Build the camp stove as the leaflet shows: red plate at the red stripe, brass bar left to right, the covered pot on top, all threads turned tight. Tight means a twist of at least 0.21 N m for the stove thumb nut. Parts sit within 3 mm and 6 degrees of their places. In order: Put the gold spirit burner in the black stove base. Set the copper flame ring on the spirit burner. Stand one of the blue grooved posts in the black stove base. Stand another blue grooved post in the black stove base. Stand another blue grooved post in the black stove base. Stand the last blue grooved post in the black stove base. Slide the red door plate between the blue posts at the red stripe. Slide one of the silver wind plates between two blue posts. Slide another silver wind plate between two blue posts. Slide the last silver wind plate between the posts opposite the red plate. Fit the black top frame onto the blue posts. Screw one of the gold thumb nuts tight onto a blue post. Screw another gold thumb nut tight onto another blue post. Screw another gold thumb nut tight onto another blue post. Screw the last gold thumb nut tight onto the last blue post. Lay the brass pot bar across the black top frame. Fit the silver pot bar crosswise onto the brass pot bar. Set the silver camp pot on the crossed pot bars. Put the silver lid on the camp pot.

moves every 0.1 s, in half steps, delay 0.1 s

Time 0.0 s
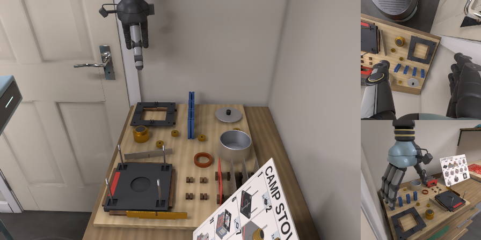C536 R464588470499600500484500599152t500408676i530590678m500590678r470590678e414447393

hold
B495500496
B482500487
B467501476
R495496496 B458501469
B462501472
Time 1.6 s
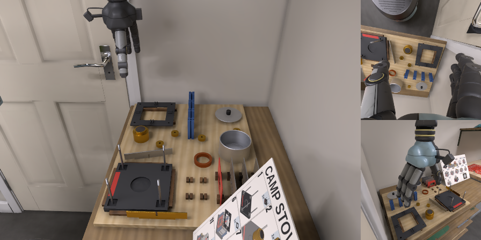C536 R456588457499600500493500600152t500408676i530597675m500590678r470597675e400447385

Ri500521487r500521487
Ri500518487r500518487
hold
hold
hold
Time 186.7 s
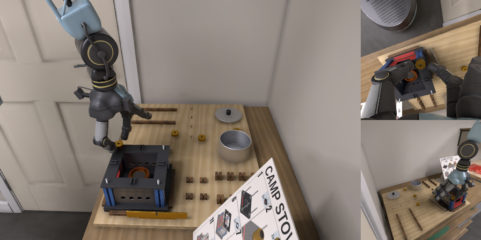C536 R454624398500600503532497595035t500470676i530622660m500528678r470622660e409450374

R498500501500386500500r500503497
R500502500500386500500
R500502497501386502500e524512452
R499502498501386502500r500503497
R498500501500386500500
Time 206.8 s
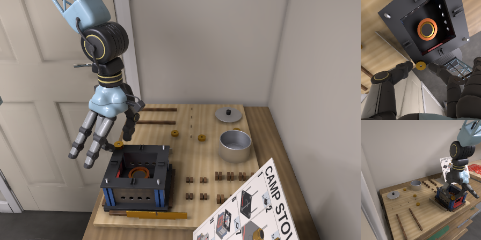C536 R455625398496600493441492420037t500468676i530624657m500529678r470625657e391463428

hold
hold
R498504501503500498500
R496506501508494497500
R494504499506458498500
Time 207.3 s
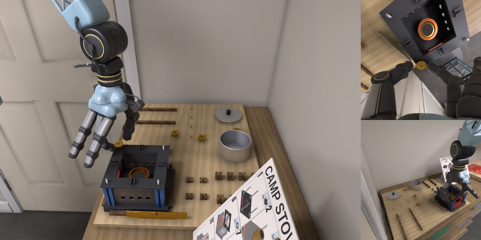C536 R455625399497600495441494420037t500468676i530624657m500529678r470625657e391463428

R498502497503418500500
R500500500500396500500
R500500500500392500500
R500498500500390500500
R499500498500388500500
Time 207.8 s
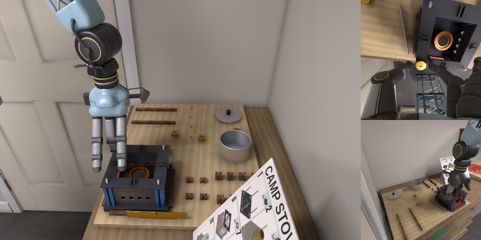C536 R454625399500600496513496401037t500468676i530624657m500529678r470625657e395456415

R499500498498388501500
R500500500500388503500
R500500500501388502500
R500500500501388502500
R499498498500388500500
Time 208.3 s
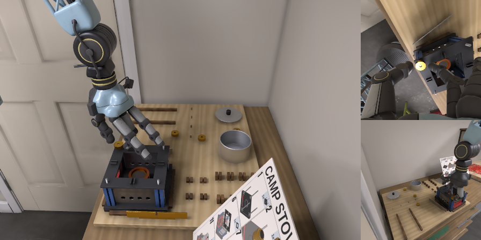C536 R454625399503600498591497459037t500468676i530624657m500529678r470625657e400452399

R500500500500392500500
R500500500500424500500
hold
R500500500501494502500
R500500500
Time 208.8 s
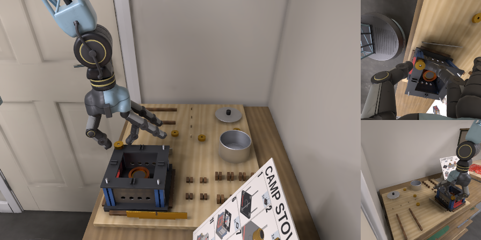C536 R454625399503600500598497522037t500468676i530624657m500529678r470625657e404450389

hold
hold
hold
hold
R499500498500542497500t500501500m500499500
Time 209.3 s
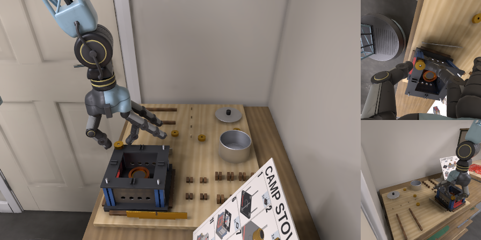C536 R454625399503600501598497522037t500468676i530624657m500529678r470625657e404450388

R497500500500576497500e480502546
R497502502501562494500
R498506501t500501500
R500506497499504496500
R499504498499500496500t500502500m500497500
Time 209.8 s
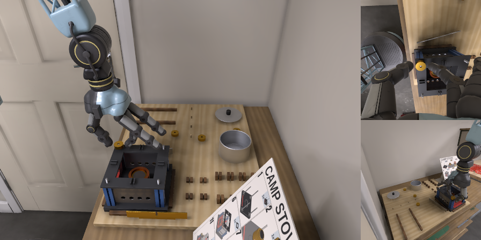C536 R454626399506600499599494485036t500469676i530624657m500528678r470625657e402451394

Rt500505500m500494500
Rt500505500
Rt500505500m500494500
Rt500505500m500494500
Rt500501500m500498499
